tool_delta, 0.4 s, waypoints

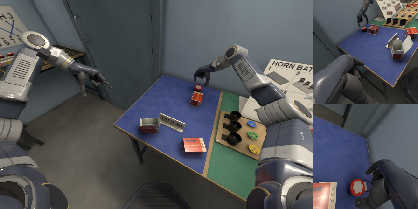R 283 388 580, 0 100 0, -54 0 84, 45, tips 15 5 124, 15 88 125, 6 43 74, -10 40 66, -21 39 60. L -274 307 387, 20 93 -31, -85 0 -53, 72, tips 15 12 123, 15 -105 124, 6 -44 74, -10 -40 66, -21 -39 59. Base. Head 0 46. Camera 469, 0 72 70, 100 0 0

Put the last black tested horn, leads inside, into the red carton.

R500500538500500500501t500500500i500500500m500500500r500500500l501500500 L500500500500500500499t500500501i500499500m500500500r500500499l500499499 B500500500 E501500
